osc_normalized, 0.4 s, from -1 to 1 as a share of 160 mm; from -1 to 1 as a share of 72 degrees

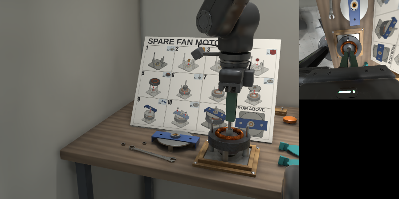R 306 255 114, 0 0 -100, 100 1 0, 7. Base. Camera -423 157 383, 88 37 -30, 38 -92 -2

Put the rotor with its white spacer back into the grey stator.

[-0.001, 0.000, -0.006, 0.000, 0.000, 0.000, 0.56, 0.000, 0.000, 0.000]
